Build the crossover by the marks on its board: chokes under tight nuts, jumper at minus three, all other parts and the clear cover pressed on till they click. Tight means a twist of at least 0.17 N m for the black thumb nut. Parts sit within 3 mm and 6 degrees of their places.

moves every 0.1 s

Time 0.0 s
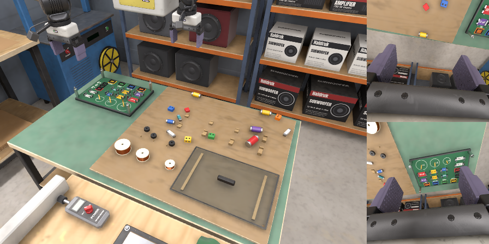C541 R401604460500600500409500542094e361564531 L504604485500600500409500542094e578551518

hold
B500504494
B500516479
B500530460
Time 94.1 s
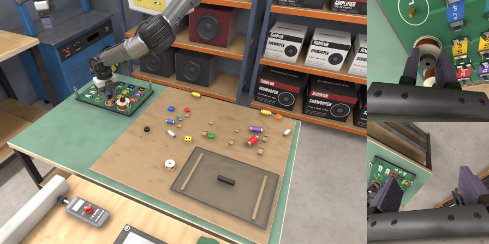C541 R337614564500600500468500595094e328569646 L414674495500600500578500562029e478587466

L500500500500441500500
L500500500500441500500e505508500
L501500500500441500500
L500500500500442500500
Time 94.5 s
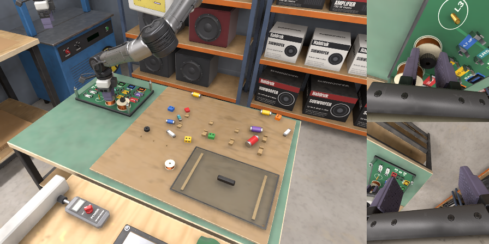C541 R337614564500600500468500595094e328569646 L414674495500600500496500600029e480591466

L500501500500442500500e505511501
L500500500500442500500
L500500500500441500500
L500500500500441500500e507512501
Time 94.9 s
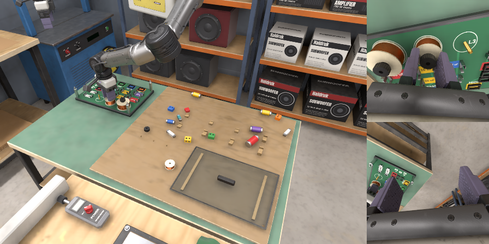C541 R337614564500600500468500595094e328569646 L414674495500600500424500565029e483596466

L500500500500441500500
L500500500500442501500
L500500501500441501500e507512502
L500500500500441500500
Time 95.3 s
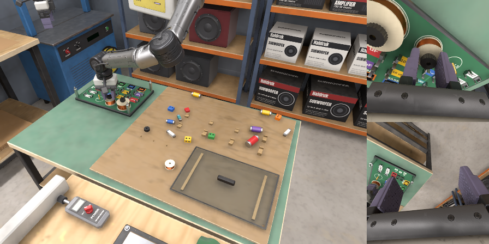C541 R337614564500600500468500595094e328569646 L414674495500600500401500487029e486601467

L500500500500441500500
L500501499500446500471e506513504
L501500500500465500500
L500500500500486500500
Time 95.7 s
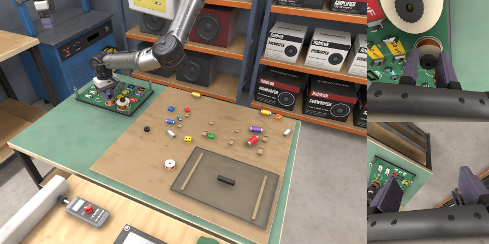C541 R337614564500600500468500595094e328569646 L414674495500600500426500433029e488605468

hold
hold
L500500501
L500500501500504500500
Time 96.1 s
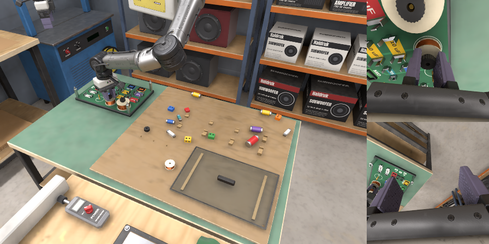C541 R337614564500600500468500595094e328569646 L414674495500600500427500431023e488606468

L500500501500523500500
L500500501500544500500e494488497
L500500501500556500500
L500500501500559500500
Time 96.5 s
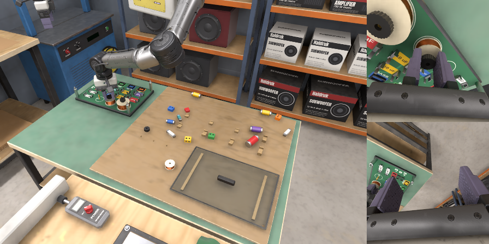C541 R337614564500600500468500595094e328569646 L414674495500600500401500486023e486602467

L500500501500559500500e493486497
L500500501500559500500
L500500501500559500500
L501500501500558500500e493487498
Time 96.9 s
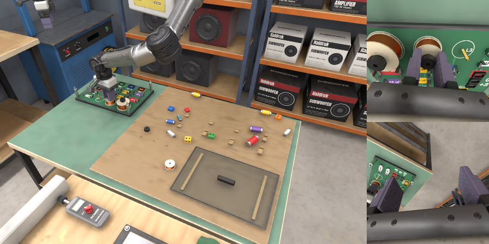C541 R337614564500600500468500595094e328569646 L414674495500600500423500564023e484597466

L501500501500558500500
L501500501500559500500
L501500501500559500500e493487499
L501500500500559500500
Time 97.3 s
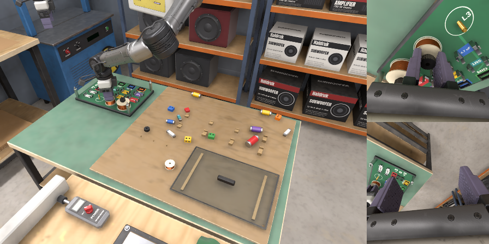C541 R337614564500600500468500595094e328569646 L414674495500600500495500600023e481592466

L501500500500558500500
L501500500500558500500e493489500
L501500500500559500500
L501500500500559500500
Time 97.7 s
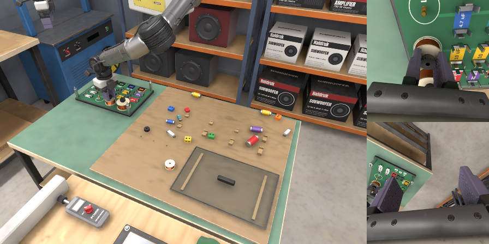C541 R337614564500600500468500595094e328569646 L414674495500600500571500571023e478587466

L501500500500558500500e493491501
L501500500500558500500
L501500499500559500500
L500500499499559500500e494490501
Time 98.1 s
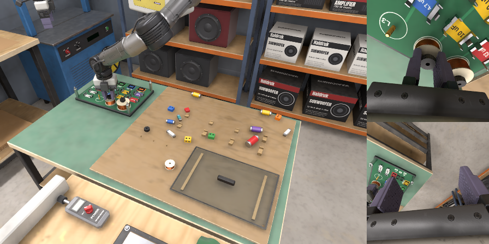C541 R337614564500600500468500595094e328569646 L414674495500600500600500496023e476584466

L500500499499559500500
L500500499500559500500
L500500499500558500500e493491502
L500500499500558500500
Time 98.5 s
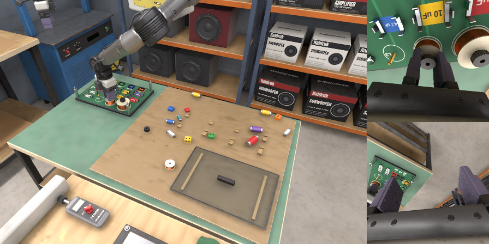C541 R337614564500600500468500595094e328569646 L414674495500600500564500423023e474580466

L500500500500558500500
L499500500500559500500e494493502
L499500500500559500500
L499500500500555500500
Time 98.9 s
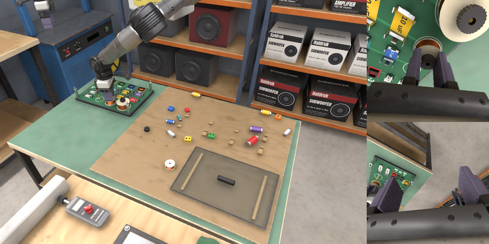C541 R337614564500600500468500595094e328569646 L414674495500600500487500401023e472577467

L499500500500536501500
hold
hold
L499500500499500500500
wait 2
L499500500500500500510
L499500500500500500506
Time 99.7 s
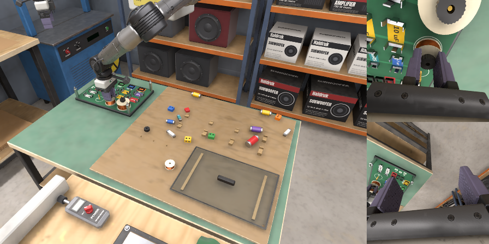C541 R337614564500600500468500595094e328569646 L414674495500600500466500406023e471577467

hold
hold
hold
hold
L500500500500496500500
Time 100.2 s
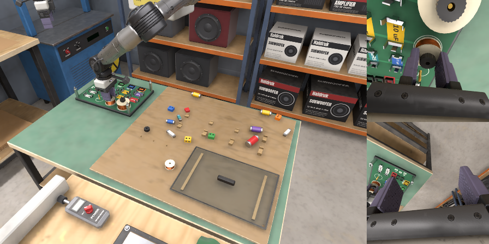C541 R337614564500600500468500595094e328569646 L414674495500600500466500406029e471577467

L501500500500478500500e500499500
L501500500500458500500
L500500500500446500500
L500501500500444500500e503506499
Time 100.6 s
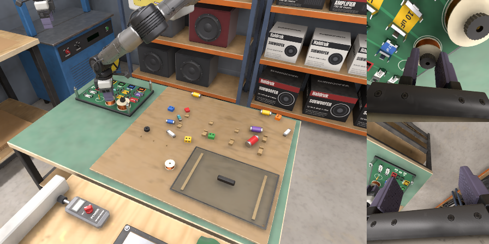C541 R337614564500600500468500595094e328569646 L414674495500600500524500403029e472578467

L500500501500444500500
L500500500500444500500
L501500500500444500500
L500500500500444500500e504506499
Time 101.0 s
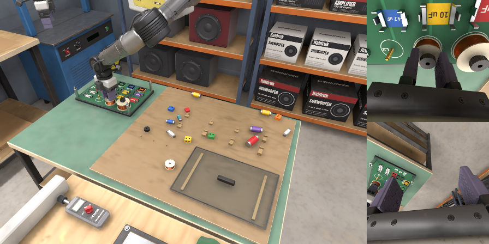C541 R337614564500600500468500595094e328569646 L414674495500600500581500441029e474581466

L500500500500444500500
L499500500500443500500
L500500500500443500500
L501500500500444500500e505507499
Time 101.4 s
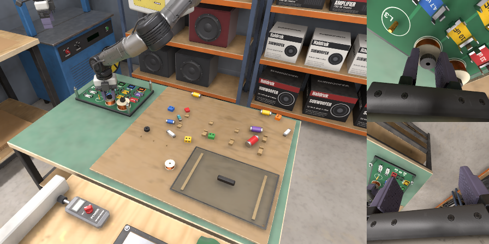C541 R337614564500600500468500595094e328569646 L414674495500600500596500527029e476584466

L501500500500444500500
L500500500500444500500
L500500500500444500500e505509500
L500500500500448500471
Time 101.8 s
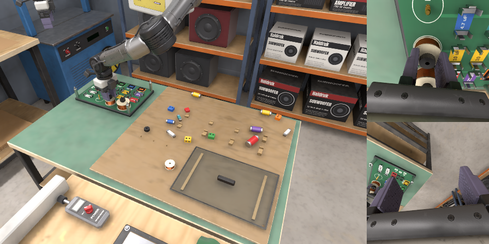C541 R337614564500600500468500595094e328569646 L414674495500600500557500582029e479588466

L500500500500466500500
hold
L500500500500498500500
L500500500500504500500
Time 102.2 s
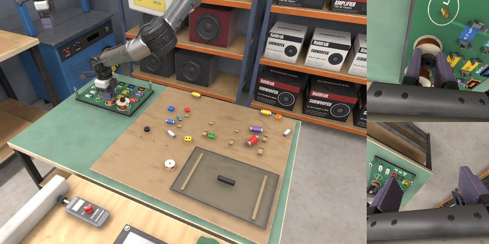C541 R337614564500600500468500595094e328569646 L414674495500600500530500595023e480589466

L500500500500522500500
L500500500500542500500e494491500
L500500500500554500500
L500500500500556500500
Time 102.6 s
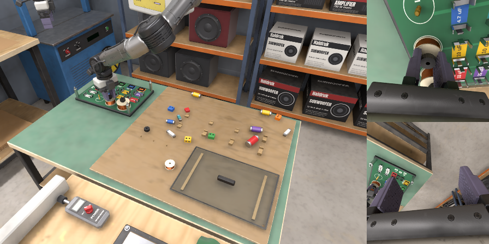C541 R337614564500600500468500595094e328569646 L414674495500600500578500562023e478587466

L500500501500556499500e494491501
L500500501500556499500
L500500501500556500500e494490501
L500500501500557500500
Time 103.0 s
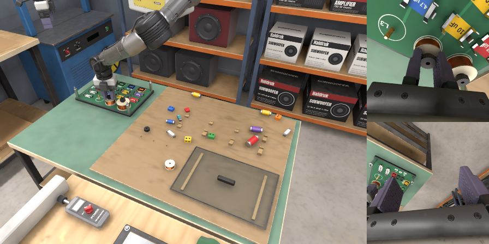C541 R337614564500600500468500595094e328569646 L414674495500600500599500488023e476583466

L500500501500557500500
L500500501500556500500e493492502
L500500501500556500500
L500500501500557500500
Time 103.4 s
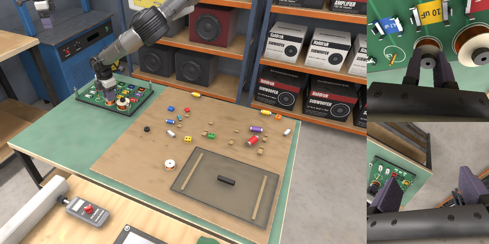C541 R337614564500600500468500595094e328569646 L414674495500600500561500421023e473580466

L500500500500557500500e494493502
L500500500500557500500
L500500500500557500500
L500500500500554500500
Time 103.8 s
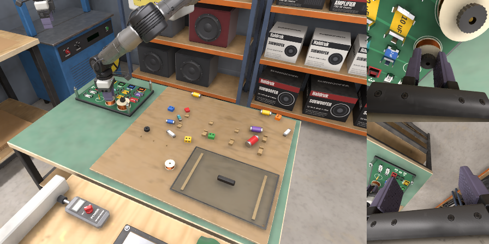C541 R337614564500600500468500595094e328569646 L414674495500600500487500401024e472577467

L500500500500535500500e495495502
L500500500500515500500
hold
hold
L500500500500500500510
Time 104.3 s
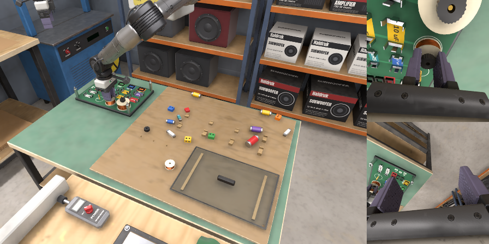C541 R337614564500600500468500595094e328569646 L414674495500600500466500406023e471576467

L500500500500500500506
hold
hold
hold
hold
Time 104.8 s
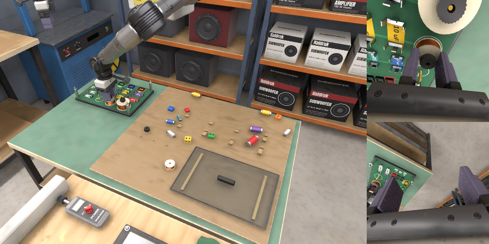C541 R337614564500600500468500595094e328569646 L414674495500600500466500406029e471576467

L500500500500477500500
L500500500500454500500
L500500500500443500500e512516496
L500500500500442500500
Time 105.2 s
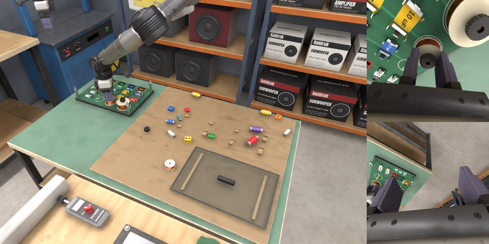C541 R337614564500600500468500595094e328569646 L414674495500600500526500403029e473579467

L501501500500442500500
L500500500500442500500
L500500500500442500500
L500500500500441500500
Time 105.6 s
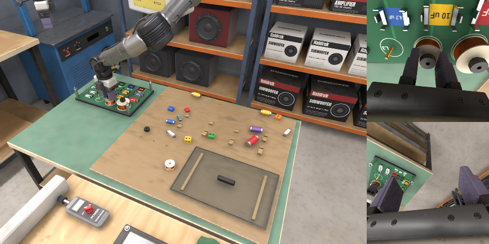C541 R337614564500600500468500595094e328569646 L414674495500600500589500453029e477585466

L500500500500441500500e504508500
L500500500500442500500
L500500500500442500500
L500500500500442500500
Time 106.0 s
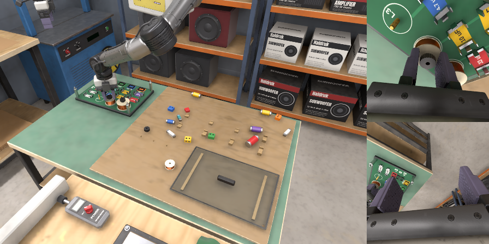C541 R337614564500600500468500595094e328569646 L414674495500600500594500534029e479589466

L500500500500442500500e505509500
L500500500500442500500
L500500500500442500500
L500500501500441500500e506511501
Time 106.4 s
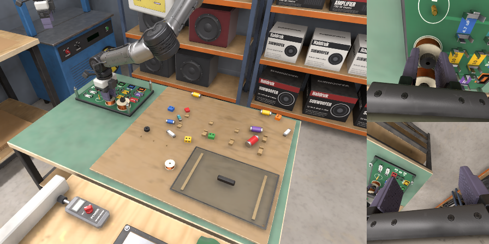C541 R337614564500600500468500595094e328569646 L414674495500600500539500592029e482593466

L500501500500441500500
L500500500500442500500
L500500500500442500500e508511501
L500500500500442500500
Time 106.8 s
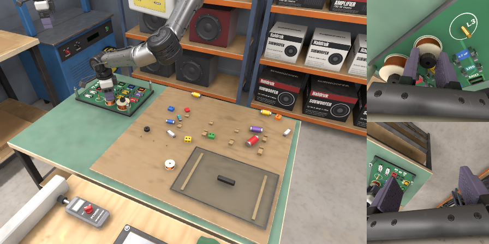C541 R337614564500600500468500595094e328569646 L414674495500600500458500591029e484598466

L500501500500442500500
L500500500500442500500e507512502
L500500501500442501500
L500500500500441501500
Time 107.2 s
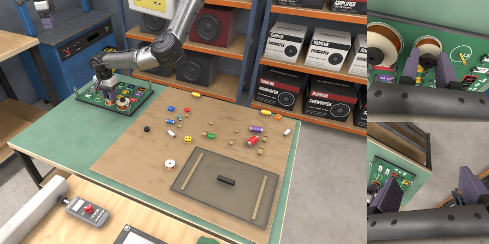C541 R337614564500600500468500595094e328569646 L414674495500600500405500531029e487603468

L501501500500441500500e506513504
L500500500500442500500
L499499500500442500500
L500500500500446500471e506515506
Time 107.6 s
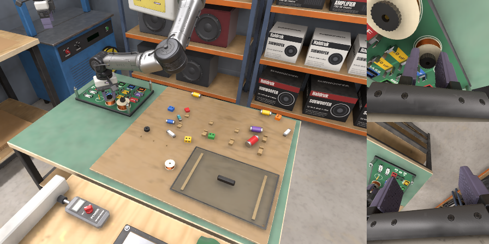C541 R337614564500600500468500595094e328569646 L414674495500600500413500451029e489609470

L501501500500465500500
L500500500500486500500
hold
L500500500500504500500
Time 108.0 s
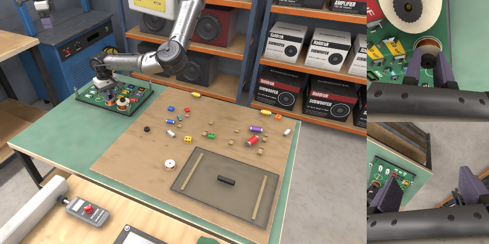C541 R337614564500600500468500595094e328569646 L414674495500600500425500434023e490612471

L500500500500523500500
L500500500500544500500e496486494
L500500501500557500500
L500500501500559500500
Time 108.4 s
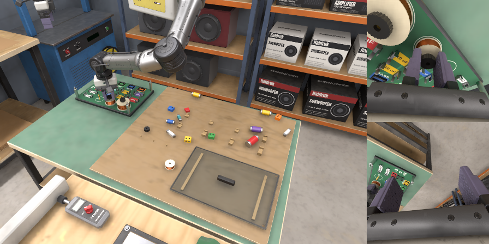C541 R337614564500600500468500595094e328569646 L414674495500600500401500488024e489608469

L500500501500560500500e494485495
L500500500500560500500
L500500499500560500500
L500500500500559500500e493484496
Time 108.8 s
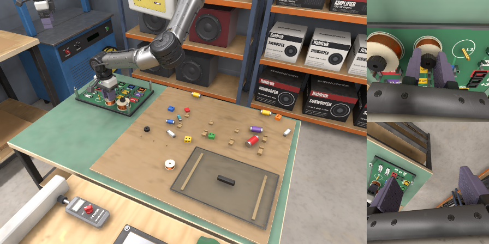C541 R337614564500600500468500595094e328569646 L414674495500600500418500557024e487602467

L500500500500560500500
L500500500500560500500
L500500500500560499500
L500500500500559500500e493486498
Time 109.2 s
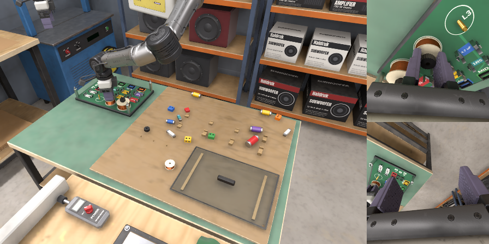C541 R337614564500600500468500595094e328569646 L414674495500600500486500599024e484597466

L500500500500559500500
L500499500500560500500
L500499500499560500500
L500499500500559500500e493486499
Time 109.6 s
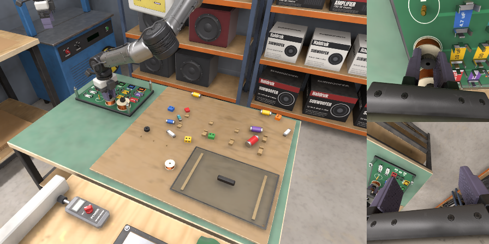C541 R337614564500600500468500595094e328569646 L414674495500600500571500570024e481592466

L500500500500560500500
L500500500500560500500
L500500500500560500500e494489500
L500500500500559500500
